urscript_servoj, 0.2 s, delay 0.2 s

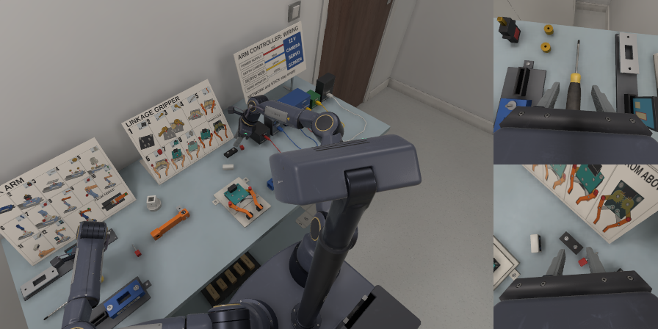R joints 37 57 50 59 140 -62 -47, 664 -308 72, 31 35 -88, 74 -67 -1, 41. L joints 52 62 71 83 70 -100 114, 528 472 57, 0 57 -82, 100 0 0, 62. Torso joints 498. Base. Camera -112 228 1007, 52 -39 -76, -66 -75 -6
servoj([0.6526, 0.9916, 0.8699, 1.0216, 2.4425, -1.0741, -0.8214]) # right
rq_move(161) # right
servoj([0.9085, 1.0836, 1.2441, 1.4434, 1.2293, -1.7456, 1.9846]) # left
rq_move(110) # left
set_torso([0.498])
set_base([0.000, 0.000, 0.0000])

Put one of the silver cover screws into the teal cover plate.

servoj([0.6477, 0.9993, 0.8665, 1.0208, 2.4385, -1.0676, -0.8178]) # right
set_base([0.000, 0.000, -0.0001])
